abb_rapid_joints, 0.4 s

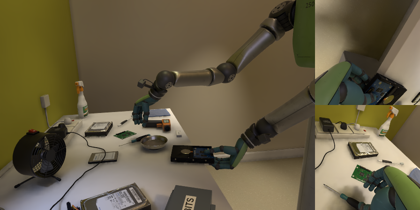R joints 44 12 -28 56 -8 -76 87, 719 -274 79, 20 9 -98, 44 -90 0, 33, tips 15 23 124, 21 70 125, 4 71 125, -13 72 122, -27 73 110. L joints 63 15 -126 87 -9 -52 -80, 527 -25 4, 84 -54 -6, -4 -18 98, 10, tips 16 -30 126, 22 -57 125, 4 -54 122, -12 -53 120, -28 -62 109. Camera 878 607 373, -25 -94 -24, -96 27 -4
T_ROB_R: MoveAbsJ [43.9,11.6,-28.1,56.2,-8.3,-76.5,87.0], vmax, fine, tool0;
T_ROB_R: g_MoveTo 32.5;
T_ROB_R: Set_thumb [14.9,23.0,124.3];
T_ROB_R: Set_index [21.2,70.1,125.3];
T_ROB_R: Set_middle [3.8,70.9,125.3];
T_ROB_R: Set_ring [-12.5,72.0,121.6];
T_ROB_R: Set_little [-27.3,73.1,109.5];
T_ROB_L: MoveAbsJ [62.6,14.8,-125.7,87.5,-8.6,-51.5,-80.1], vmax, fine, tool0;
T_ROB_L: g_MoveTo 10.2;
T_ROB_L: Set_thumb [16.0,-30.3,126.3];
T_ROB_L: Set_index [21.9,-56.8,124.6];
T_ROB_L: Set_middle [4.4,-54.3,121.5];
T_ROB_L: Set_ring [-12.4,-52.9,119.8];
T_ROB_L: Set_little [-27.6,-62.0,109.0];

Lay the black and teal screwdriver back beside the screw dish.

T_ROB_R: MoveAbsJ [44.0,11.8,-27.9,57.0,-8.1,-77.3,86.5], vmax, fine, tool0;
T_ROB_R: g_MoveTo 32.9;
T_ROB_R: Set_thumb [14.9,22.3,124.3];
T_ROB_R: Set_index [21.2,70.0,125.3];
T_ROB_R: Set_middle [4.3,71.4,125.8];
T_ROB_R: Set_ring [-12.6,71.5,121.6];
T_ROB_R: Set_little [-27.3,73.0,109.5];
T_ROB_L: MoveAbsJ [62.5,14.7,-125.7,87.2,-8.5,-51.6,-80.1], vmax, fine, tool0;
T_ROB_L: g_MoveTo 0.0;
T_ROB_L: Set_thumb [16.0,-52.4,120.0];
T_ROB_L: Set_index [21.3,-47.0,120.3];
T_ROB_L: Set_middle [4.9,-50.1,119.2];
T_ROB_L: Set_ring [-12.4,-52.6,119.7];
T_ROB_L: Set_little [-27.3,-62.6,108.9];
